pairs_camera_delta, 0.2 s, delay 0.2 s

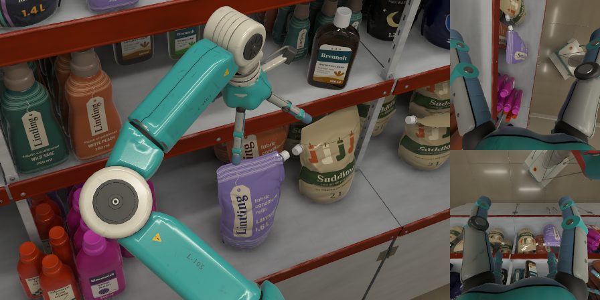R 493 -6 839, -6 66 75, -93 -31 21, 126, tips 0 -73 123, 72 0 123, 0 72 123, -72 0 123. L 46 -61 997, 15 49 86, 95 15 -26, 126, tips 0 100 104, 99 0 106, 0 -99 106, -99 0 106. Camera 1942, 5 -66 -75

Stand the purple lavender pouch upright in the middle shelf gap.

R: position x=+0 y=+0 z=+0 | L: position x=-9 y=+62 z=+93 rotation rx=+12.2 ry=+5.9 rz=-13.9 thumb thumb_x=+0 thumb_y=-4 thumb_z=+2 index index_x=+1 index_y=+0 index_z=-1 middle middle_x=+0 middle_y=-1 middle_z=-1 ring ring_x=+3 ring_y=+0 ring_z=+2
